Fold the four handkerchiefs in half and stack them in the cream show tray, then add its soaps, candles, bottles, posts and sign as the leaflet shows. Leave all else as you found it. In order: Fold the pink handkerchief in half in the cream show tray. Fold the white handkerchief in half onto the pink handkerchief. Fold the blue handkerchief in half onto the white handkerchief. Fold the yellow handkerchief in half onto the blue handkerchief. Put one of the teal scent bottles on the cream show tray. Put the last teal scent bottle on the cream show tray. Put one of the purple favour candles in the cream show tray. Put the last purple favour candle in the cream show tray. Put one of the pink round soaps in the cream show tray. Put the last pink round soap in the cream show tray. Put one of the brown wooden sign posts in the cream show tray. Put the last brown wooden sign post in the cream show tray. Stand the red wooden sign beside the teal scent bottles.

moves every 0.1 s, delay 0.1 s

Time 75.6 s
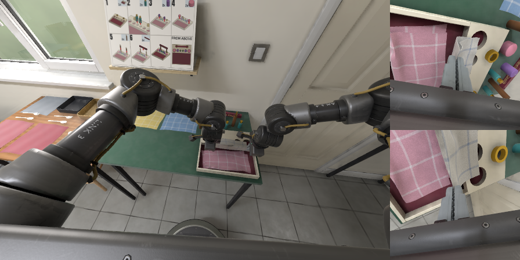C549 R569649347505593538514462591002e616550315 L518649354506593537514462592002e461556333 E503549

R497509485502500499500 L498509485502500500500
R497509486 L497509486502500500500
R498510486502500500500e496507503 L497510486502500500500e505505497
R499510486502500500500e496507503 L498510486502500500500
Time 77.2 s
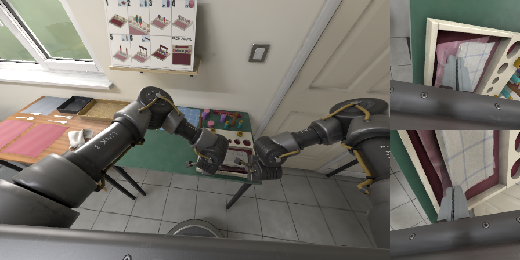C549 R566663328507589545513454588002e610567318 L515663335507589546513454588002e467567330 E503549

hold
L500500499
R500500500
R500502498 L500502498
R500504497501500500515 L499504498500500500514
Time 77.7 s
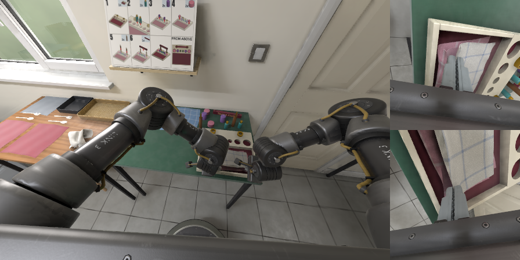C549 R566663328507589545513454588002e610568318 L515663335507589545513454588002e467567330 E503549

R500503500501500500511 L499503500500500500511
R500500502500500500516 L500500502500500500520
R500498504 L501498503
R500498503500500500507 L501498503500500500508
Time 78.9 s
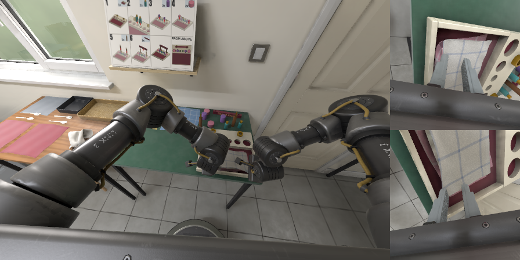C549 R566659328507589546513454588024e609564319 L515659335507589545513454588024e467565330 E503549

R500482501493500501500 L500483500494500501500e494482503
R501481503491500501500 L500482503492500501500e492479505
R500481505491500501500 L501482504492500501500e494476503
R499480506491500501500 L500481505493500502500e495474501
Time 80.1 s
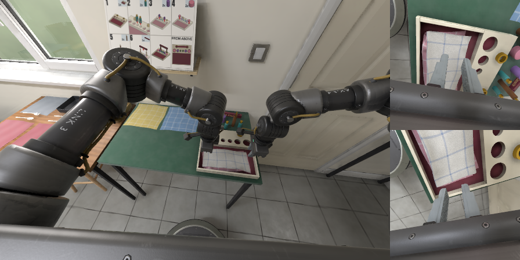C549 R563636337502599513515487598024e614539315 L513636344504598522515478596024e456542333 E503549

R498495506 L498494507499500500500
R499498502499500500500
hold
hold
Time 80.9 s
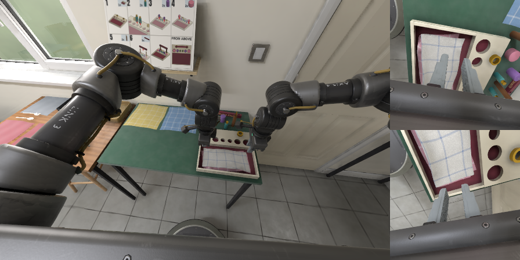C549 R562634339501599510515490598024e613538315 L509634349503598521515479597024e451542334 E503549

L482504515502499500496
L482504517502500500497
L481505519502500500500
L479506520502500500500
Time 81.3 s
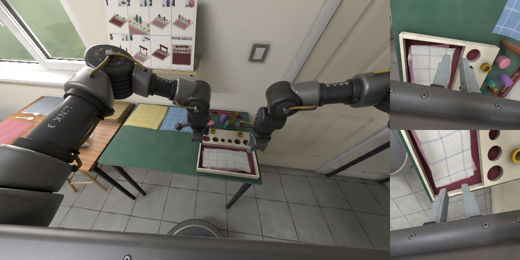C549 R562634339502599510515490598024e613539315 L503636355503597523515477596018e446542335 E503549

L479507521502500499500
L480507522502500499496e483502501
L479508523502500500500
L481508524503500500500
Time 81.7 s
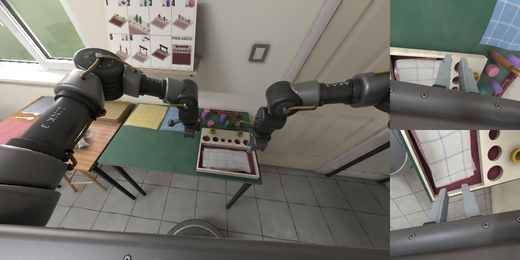C549 R563634339502599510515490598024e613538315 L493639365504596526514474595014e437544336 E503549

L481510525
L481510525502500499496
L481511526502500499500
L481512527502500500500
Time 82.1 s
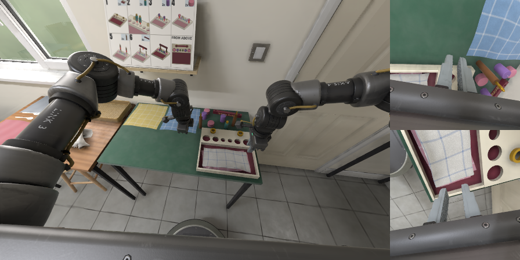C549 R562633339502599510515490598024e613538315 L485642375504596529514471595010e432547336 E503549

L482512529502500500500
L483512530
L484514529502500500500
L486515527502500500497e504512501
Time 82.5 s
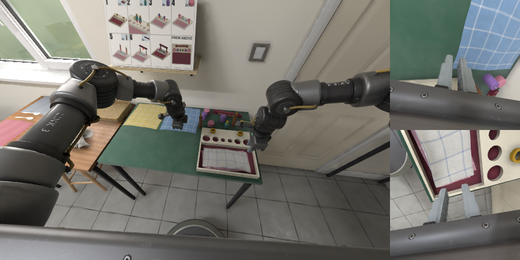C549 R563633339502599510515490598024e613538315 L477648387504595530514469594010e429552337 E503549

L488516524502500500500
L491516522502500499496
L493517517
L495517514502500500495
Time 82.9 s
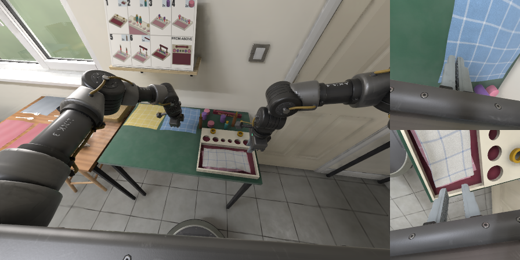C549 R563634339502599510515490598024e613539315 L472655398505594532514467593002e431559337 E503549

L497518511
L498519508
L498519506
L499518503
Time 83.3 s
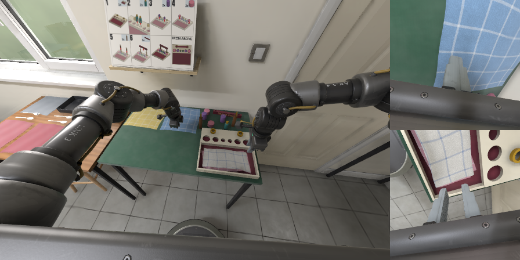C549 R562634339502599510515490598024e613538315 L470664403505594534514466593000e436568336 E503549

L500512502
L500507501
L500504500
L500504500
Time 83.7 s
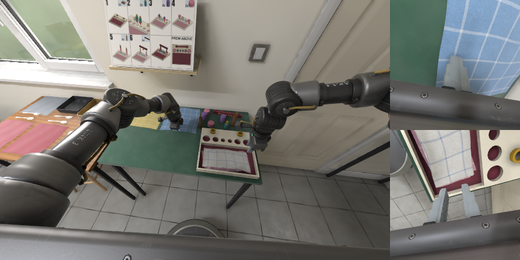C549 R563634339502599510515490598024e613538315 L470669404505594534514466593000e438572335 E503549

hold
hold
hold
L499503495
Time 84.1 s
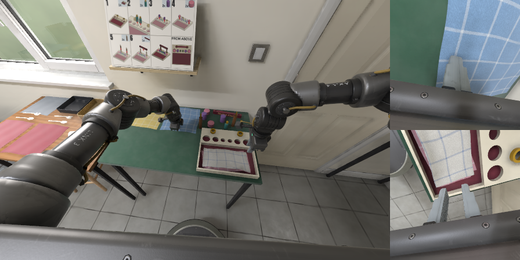C549 R563634339502599510515490598024e613539316 L470669404505594534514465593000e438572335 E503549

L498503491
L497503486
L497503483
L497503481e483500500
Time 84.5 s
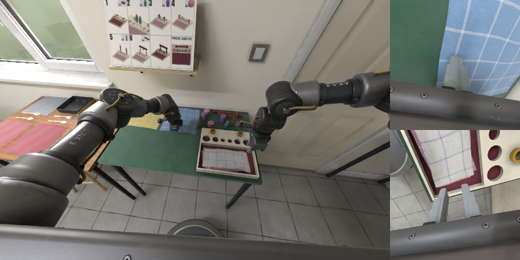C549 R562634339501599510515490598024e613539315 L470669401505594535514465593000e434571335 E503549

L496503480
L496503478
L496503477
L495503475
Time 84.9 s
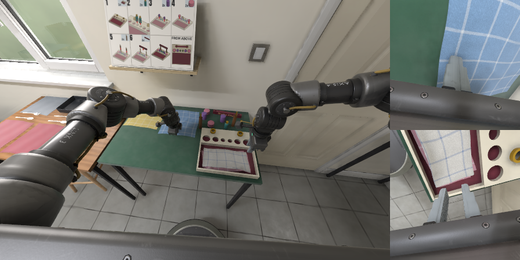C549 R562634339502599510515490598024e613538315 L468669393505593535514464592000e425569335 E503549

L494503474
L495503473
L495503473
L495503472
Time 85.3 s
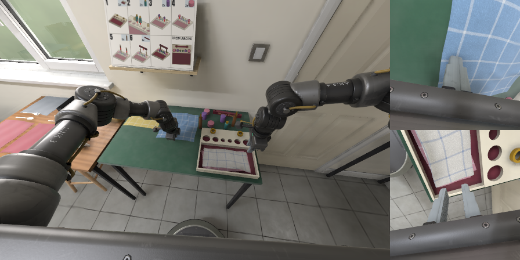C549 R563634339501599510515490598024e613538315 L467669383505593535514464592000e418568334 E503549

L494503471e488497498
L494503471
L495503471
L495503471
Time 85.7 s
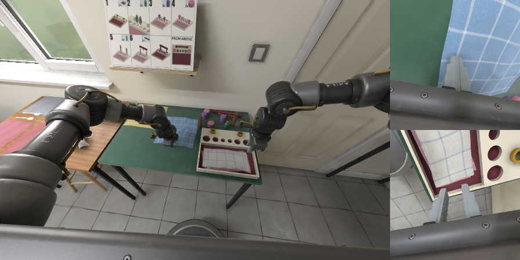C549 R562634339502599510515490598024e613539316 L465669372505593535514464592000e413567334 E503549

L494503471
L494503471
L494503472
L495503473e495500499
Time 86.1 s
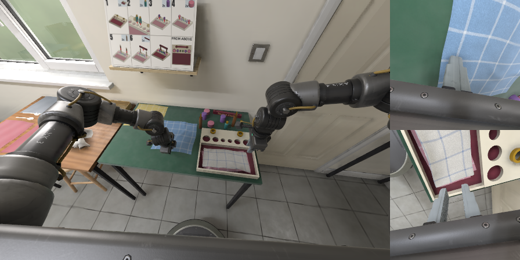C549 R562634339502599510515490598024e613539315 L463669361505593535514464592000e408568332 E503549

L495503474e497498500
L495503474e495502499
L495503475e496505498
L495503477e497503499
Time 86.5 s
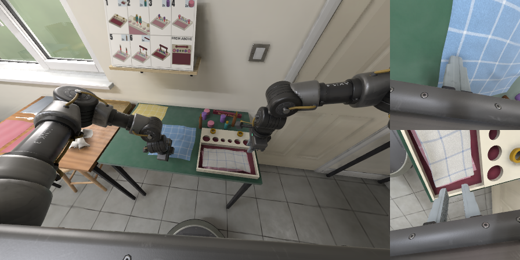C549 R562634339501599510515490598024e613538315 L461669351505593535514464592000e406568332 E503549

L495503479
L496503480
L497503482
L497503484
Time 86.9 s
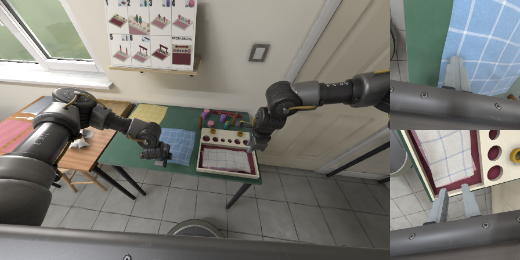C549 R562634339502599510515490598024e613538315 L460669343505593535514464592000e406569331 E503549

L497503486
hold
L498503495
hold
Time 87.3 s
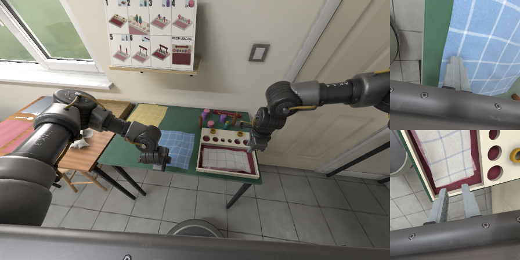C549 R562634339502599510515490598024e613539315 L459669340505593535514464592000e406569331 E503549

hold
R491500501 L499499497
R483500503499500500503 L498494497499500500514
R477501505499500500503 L497489500499500500506
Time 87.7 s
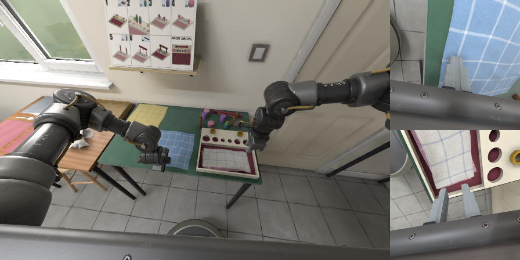C549 R559634340501600509515490598024e610539317 L459668339505594534514465593000e405568331 E503549

R475501506499500500500 L495486502499500500508
R473502506498500500500 L494484502
R470503506 L493485503
R468504508498500501500e470500512 L493489503497500501504
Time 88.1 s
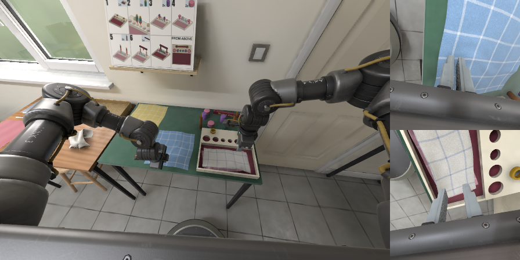C549 R549635342502600507515493599027e602539321 L457663340505594534514466593006e404564331 E503549

R467504509498501501503e467503512 L492492504493500501507
R466504509498500500500e468504511 L493494506491500501500
R465506508498500500500 L494494509490500501505
R465508510498500501500 L493495512490500502500
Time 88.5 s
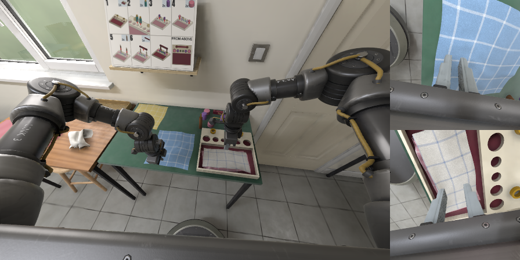C549 R533637346501600504515496599030e585542328 L454659342503597522514477596018e400558330 E503549

R465508510498500501504 L493496514489500502504e502489500
R465508510 L494497515489500502500
R465509510498500500500 L493497516489500502505
R466510511 L492498517491500501500
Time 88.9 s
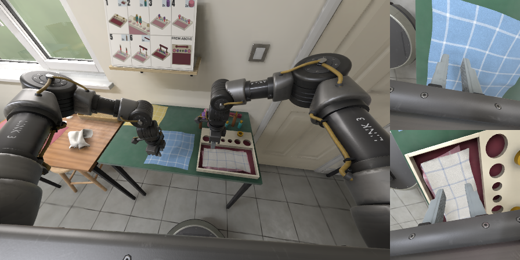C549 R520640350501600501515499599034e573545330 L451658348501600508515492599027e400555330 E503549

R466511511500500501503 L491498518492500501504
R469514510 L490500518
R471516510 L490500519499500500504
R473517510500500500500 L489501519
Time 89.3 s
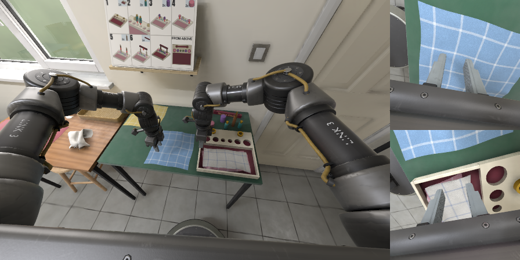C549 R504647355500600500515500599037e554552330 L447657357500600499515501599035e402555331 E503549

R474518511e464513496 L487501519500500500503
R476518510 L487502518
R478516509501500500503 L489501517
R482515507 L491501515
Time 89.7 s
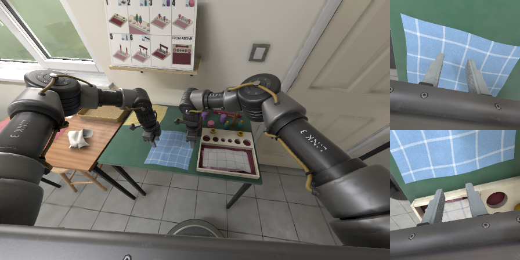C549 R495653359500600499515500599037e543556328 L442658364500600498515501599038e403555331 E503549

R485512506 L492501513
R491508504 L495501508
L499501502500500501503
hold
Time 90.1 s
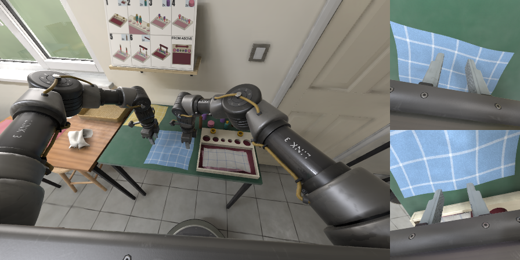C549 R490658361500600500515500599040e533562325 L439658368500600498515502599038e404556331 E503549

hold
L500499500
hold
hold
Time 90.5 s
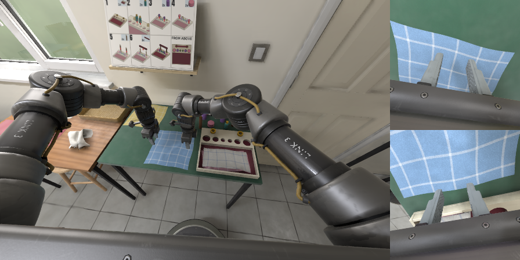C549 R490658361500600500515500599040e533562325 L439658368499600498515502599041e404556332 E503549

L500500500
hold
hold
R500504499 L501504500
R500509499 L501509500
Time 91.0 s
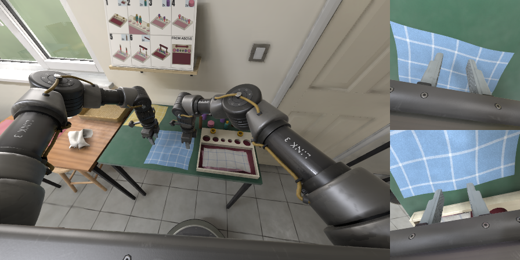C549 R490658361500600500515500599040e533562325 L439658368499600499515502599041e404556332 E503549

R500513499 L501513501501499499500e502506501
R500515499 L501514501
R500515499 L502514501
R500515499 L502514501
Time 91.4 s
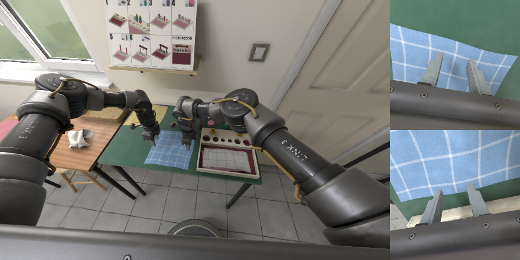C549 R490663360500600500515500599040e532567324 L440664368500600499514501599041e406559332 E503549

R501513500 L501512501501500500500
R501511498 L501510500
R500507499 L501507500
R500505500 L501505500
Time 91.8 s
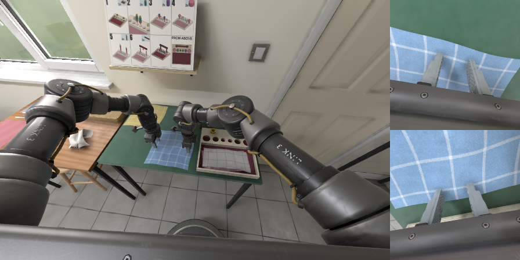C549 R490669360500600500515500599040e531570323 L440669369500600500514500599041e407563332 E503549

R500504500e498508498 L500504500
R500504500 L500503500
L500503500500500500497
L500503500500500500509
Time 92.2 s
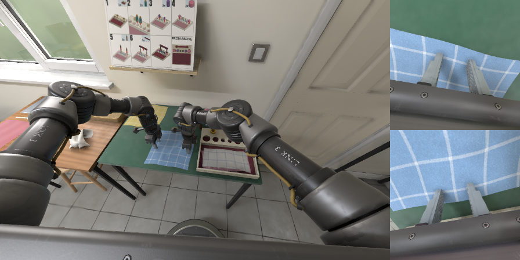C549 R490670361500600500515500599040e530573323 L440670369500600500514500599041e407564333 E503549

L500503500500500500490
hold
hold
hold
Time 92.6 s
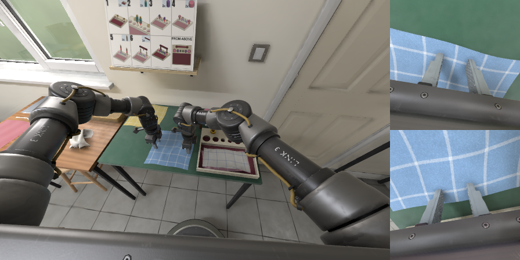C549 R490670361500600500515500599040e530573323 L440670369500600500514500599032e407564333 E503549

L500503500500500500509
hold
hold
hold
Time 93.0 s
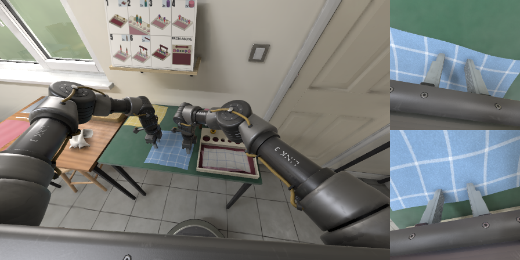C549 R490670361500600500515500599040e530573323 L440670369500600500514500599040e407564333 E503549

R500503499500499500496 L500503499500500500496
hold
hold
L500503501
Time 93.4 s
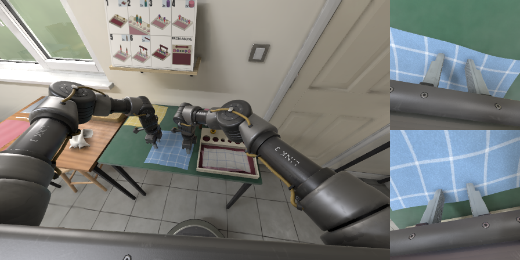C549 R490670360500600500514500599037e530573323 L440670369500600500514500599036e407564333 E503549

R500503501500500500495 L500503501500500499496
hold
hold
hold
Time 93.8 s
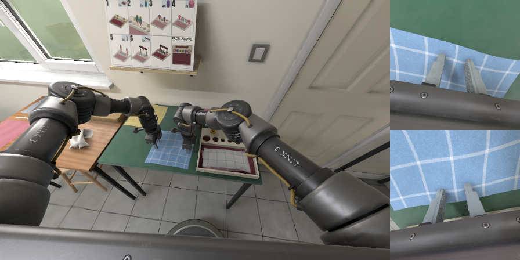C549 R490670360500600500515500599033e530573323 L440670369500600500514500599033e407564333 E503549

R500503501500500500496 L500503501500500500495
hold
hold
hold
R500503501500500500494 L500503501500500500495
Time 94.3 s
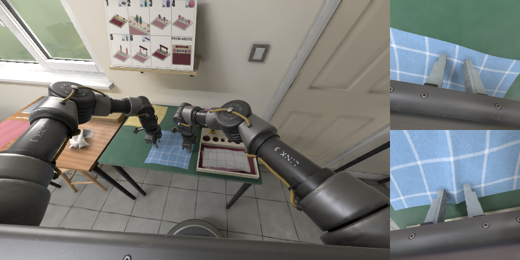C549 R490670360500600500515500599030e530573323 L440670369500600500514500599029e407564333 E503549

hold
hold
hold
R500503501500500500496 L500503501500500500495
hold
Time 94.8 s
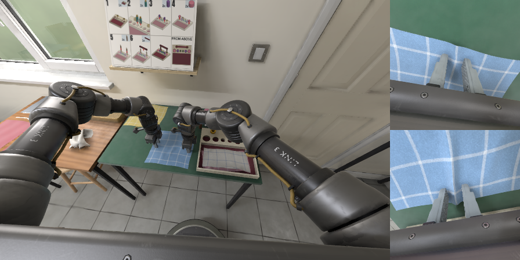C549 R490670360500600500515500599025e530573323 L440670369500600500514500599025e407564333 E503549

hold
hold
R500503500500500500495 L500503500500500500495
hold
hold
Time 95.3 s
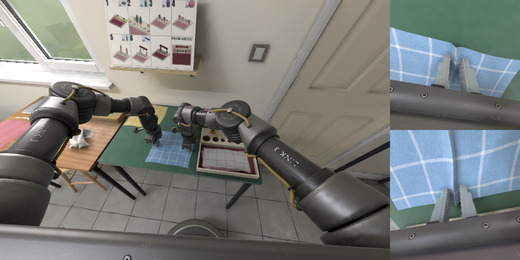C549 R490670360501600500515500599017e529573323 L440670369500600500514500599017e407564333 E503549

hold
R500503501500500500495 L500503500500500499495
hold
L499503501
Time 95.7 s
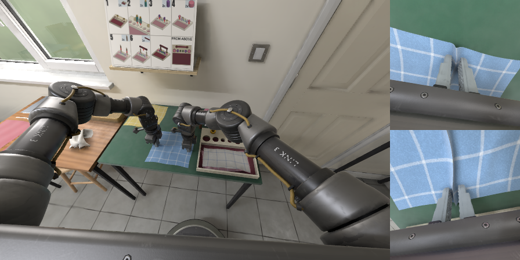C549 R490670361501600500515500599013e529573323 L440670369500600500514500599013e407564333 E503549

hold
hold
R500503500500500500496 L500503501500500500496
hold
hold
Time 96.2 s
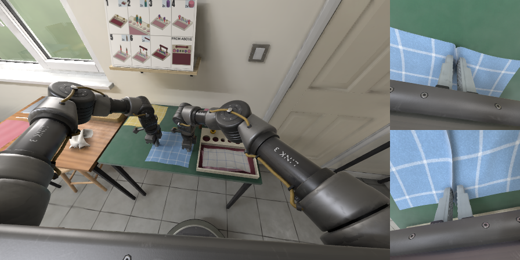C549 R490670360501600500515500599009e529573323 L440670369500600500514500599009e407564333 E503549

hold
R500503501500500501497 L500503501500500500497
hold
R501503501500500500504 L499503500500501500504
R501503501500500500495 L499503500500501500495
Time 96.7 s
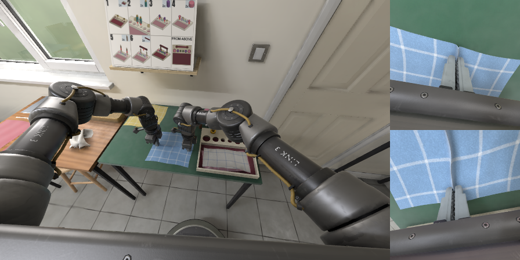C549 R489670360500600500515500599003e530573323 L440670369500600500514500599003e407564333 E503549

hold
hold
hold
hold
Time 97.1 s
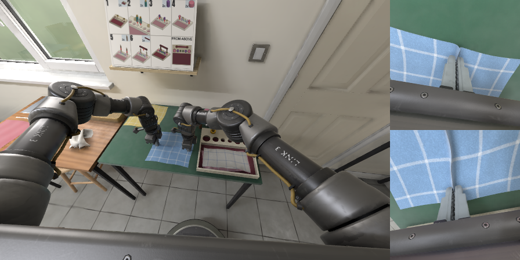C549 R490670360500600500515500599003e530573323 L440670369500600501515499599002e407564333 E503549

hold
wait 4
R501498502 L500499500
R501494502 L500494500
R500488501 L500488501
